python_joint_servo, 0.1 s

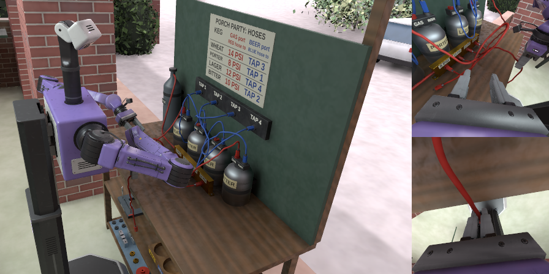R joints 71 34 86 135 36 104 71, 269 -33 96, -2 8 -100, -3 -100 -8, 9. L joints 102 106 59 142 108 38 -67, 373 190 200, 37 -78 -51, -91 -41 -3, 45. Torso joints 759. Base. Camera -166 -1292 984, 48 75 -45, 86 -50 8
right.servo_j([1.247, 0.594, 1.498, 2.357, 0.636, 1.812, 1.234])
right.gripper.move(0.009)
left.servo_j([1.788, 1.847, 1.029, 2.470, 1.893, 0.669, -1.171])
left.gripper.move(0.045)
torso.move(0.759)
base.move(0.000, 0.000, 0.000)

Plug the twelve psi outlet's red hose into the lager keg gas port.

right.servo_j([1.316, 0.835, 1.574, 2.437, 0.807, 1.752, 0.923])
right.gripper.move(0.001)
left.servo_j([1.746, 1.558, 0.892, 2.446, 1.899, 0.481, -1.162])
